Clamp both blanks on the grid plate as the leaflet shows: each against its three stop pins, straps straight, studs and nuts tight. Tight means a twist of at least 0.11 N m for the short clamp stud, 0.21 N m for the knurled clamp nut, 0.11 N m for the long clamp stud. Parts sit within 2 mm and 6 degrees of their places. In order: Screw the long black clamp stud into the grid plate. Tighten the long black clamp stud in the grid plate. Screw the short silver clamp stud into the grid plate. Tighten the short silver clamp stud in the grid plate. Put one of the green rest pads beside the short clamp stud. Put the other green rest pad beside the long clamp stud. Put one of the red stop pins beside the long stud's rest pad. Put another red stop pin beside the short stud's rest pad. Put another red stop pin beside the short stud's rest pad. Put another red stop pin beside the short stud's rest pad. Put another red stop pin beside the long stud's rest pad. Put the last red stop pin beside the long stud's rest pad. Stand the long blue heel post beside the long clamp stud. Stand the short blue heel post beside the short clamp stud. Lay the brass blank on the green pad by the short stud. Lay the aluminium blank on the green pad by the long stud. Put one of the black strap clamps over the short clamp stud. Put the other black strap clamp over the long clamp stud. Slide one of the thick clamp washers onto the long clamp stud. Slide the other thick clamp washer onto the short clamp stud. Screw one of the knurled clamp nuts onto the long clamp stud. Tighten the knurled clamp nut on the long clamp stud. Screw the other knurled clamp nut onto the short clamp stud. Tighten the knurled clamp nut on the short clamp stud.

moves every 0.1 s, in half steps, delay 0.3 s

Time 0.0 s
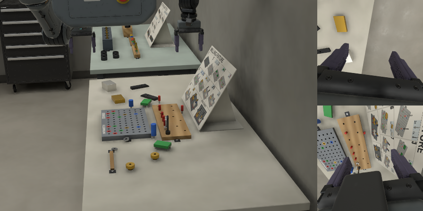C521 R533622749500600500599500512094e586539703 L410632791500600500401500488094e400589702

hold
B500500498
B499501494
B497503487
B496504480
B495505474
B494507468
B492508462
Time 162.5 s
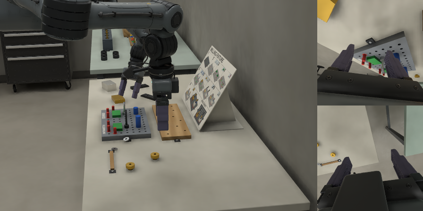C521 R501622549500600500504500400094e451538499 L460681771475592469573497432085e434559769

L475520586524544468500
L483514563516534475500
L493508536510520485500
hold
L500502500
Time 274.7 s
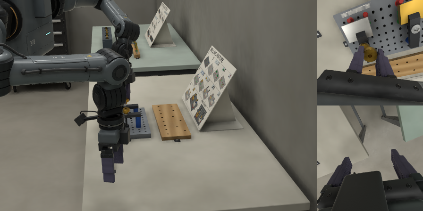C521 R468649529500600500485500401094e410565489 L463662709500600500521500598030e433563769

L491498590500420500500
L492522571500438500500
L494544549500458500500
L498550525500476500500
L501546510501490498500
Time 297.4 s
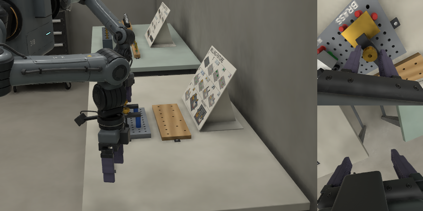C521 R468649529500600500485500401094e410565489 L460677737500600500548500588042e418559774

L500500500500392500460
L500500500500426500460
L500500500500472500460
hold
L500500500500500500490
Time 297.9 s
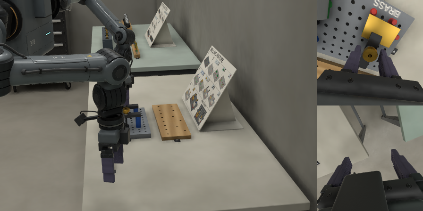C521 R468649529500600500485500401094e410565489 L460677737500600500451500587042e418558774

L500500500500500500490
L500500500500502500490
L500500500500538500500
L500500500500584500500
L500500500500606500500
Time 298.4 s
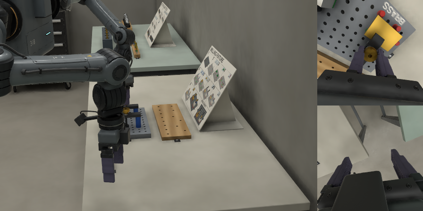C521 R468649529500600500485500401094e410565489 L460677737500600500446500584029e418559774

L500500500500612500500
L500500500500612500500
L500500500500612500500
L500500500498612499500
L500500500498612499500
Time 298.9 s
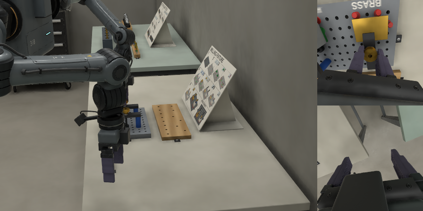C521 R468649529500600500485500401094e410565489 L460677737500600500537500593029e418559774

L500500500500612500500
L500500500500612500500
L500500500500612500500
L500500500500612500500
L500500500498612499500
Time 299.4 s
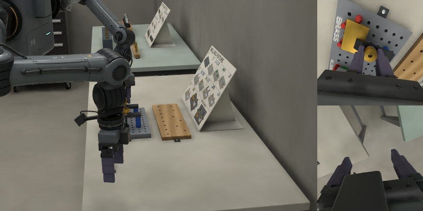C521 R468649529500600500485500401094e410565489 L460677737500600500599500512029e418559774

L500500500498612499500
L500500500500612500500
L500500500500612500500
L500500500498612499500
L500500500498614499500
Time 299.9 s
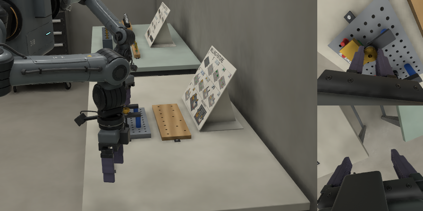C521 R468649529500600500485500401094e410565489 L460677737500600500548500413029e418559774

L500500500500612500500
L500500500498612499500
L500500500498612499500
L500500500500612500500
L500500500500612500500
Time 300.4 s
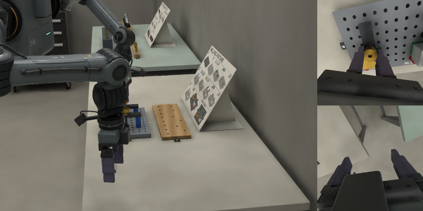C521 R468649529500600500485500401094e410565489 L460677737500600500455500411029e418558774

L500500500500612500500
L500500500500612500500
L500500500500610500500
L500500500500574500500
L500500500500528500500
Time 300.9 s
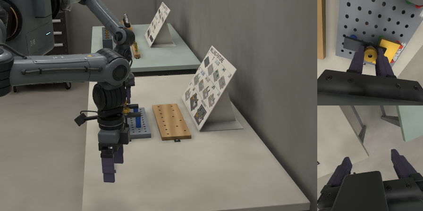C521 R468649529500600500485500401094e410565489 L460677737500600500400500497029e418559774

hold
hold
L500500500500500500515
L500500500500500500513
hold
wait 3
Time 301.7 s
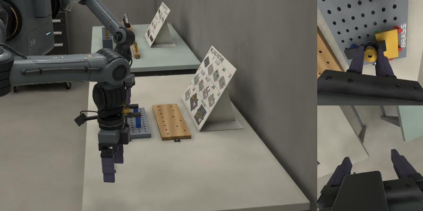C521 R468649529500600500485500401094e410565489 L460677737500600500405500530029e418559774

L500500500500482500500
L500500500500438500500
L500500500499402502500
L500500500499390502500
L500498500500388500500
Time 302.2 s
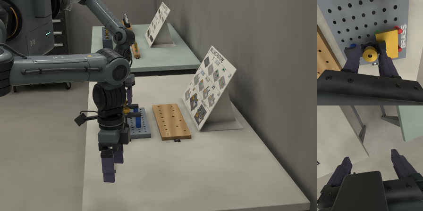C521 R468649529500600500485500401094e410565489 L460677737500600500402500518042e418559774

L500500500500388500500
L500500500500388500500
L500500500500388500500
L500500500502388501500
L500500500502388501500
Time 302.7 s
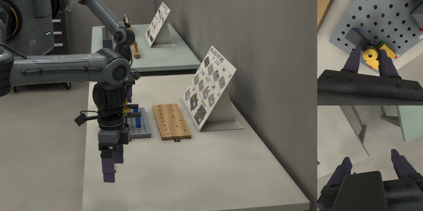C521 R468649529500600500485500401094e410565489 L460677737500600499436499423042e418558774

L501500498500388500500
L500500500500388500500
L499500502500390500500
L500500500500388500500
L500500500500388500500
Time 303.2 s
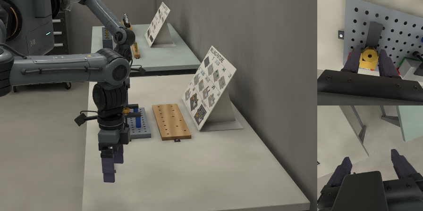C521 R468649529500600500485500401094e410565489 L460677737500600500547500412042e418559774

L500500500500388500500
L500500500499388502500
L500500500499388502500
L500500500500388500500
L500500500502388501500
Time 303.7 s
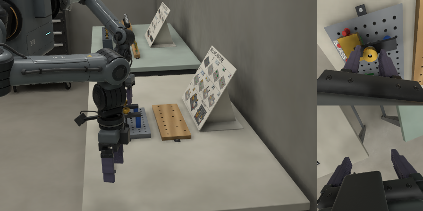C521 R468649529500600500485500401094e410565489 L460677737500600500599500488042e418558774

L500500500501388503500
L501500498500388500500
L500500500500388500500
L499500502500390500500
L502500501500388500500
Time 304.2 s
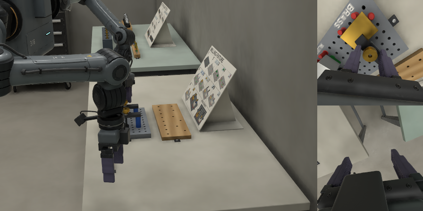C521 R468649529500600500485500401094e410565489 L460677736500600500548500588042e418559774

L500500500500388500500
L500500500500406500460
L500500500500450500460
L500500500500486500460
hold
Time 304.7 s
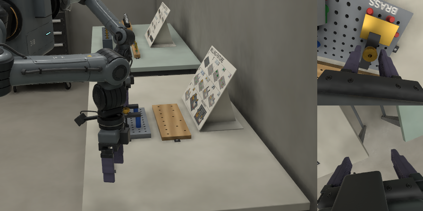C521 R468649529500600500485500401094e410565489 L460677737500600500451500587042e418558774

L500500500500500500469
hold
L500500500500518500500
L500500500500562500500
L500500500500598500500
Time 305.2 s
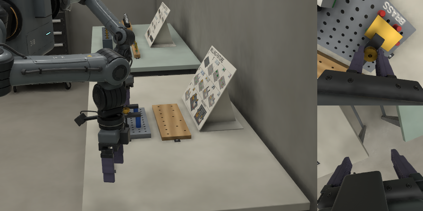C521 R468649529500600500485500401094e410565489 L460677737500600500445500584029e418558774

L500500500500610500500
L500500500500612500500
L500500500500612500500
L500500500500612500500
L500500500500612500500
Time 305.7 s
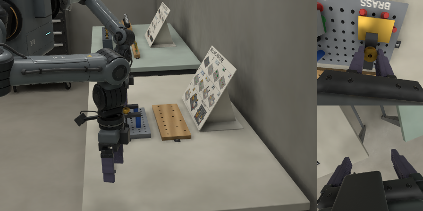C521 R468649529500600500485500401094e410565489 L460677737500600500517500599029e418559774

L500500500500612500500
L500500500500612500500
L500500500500612500500
L500500500500612500500
L500500500500612500500
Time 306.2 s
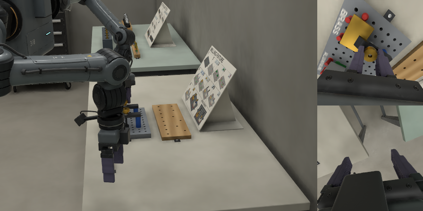C521 R468649529500600500485500401094e410565489 L460677737500600500598500522029e418559774

L500500500500614500500
L500500500500614500500
L500500500498612499500
L500500500498612499500
L500500500500614500500
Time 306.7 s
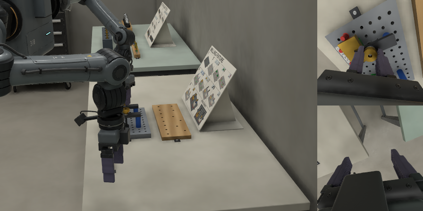C521 R468649529500600500485500401094e410565489 L460677737500600500573500432029e418559774

L500500500500614500500
L500500500499614502500
L500500500499614502500
L500500500498614499500
L500500500497614501500
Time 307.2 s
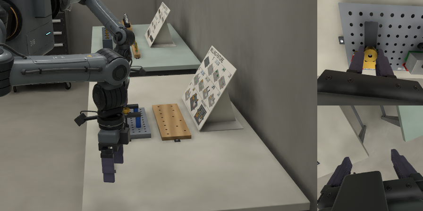C521 R468649529500600500485500401094e410565489 L460677737500600500466500406029e418559774

L500500500499616502500
L500500500500616500500
L500500500500616500500
L500500500500598500500
L500500500500556500500
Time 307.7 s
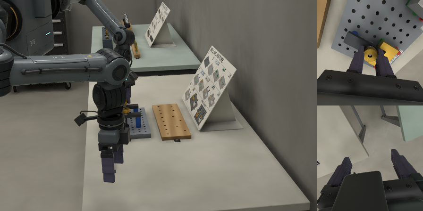C521 R468649529500600500485500401094e410565489 L460677737500600500401500484029e418558774

hold
hold
L500500500500502500512
hold
hold
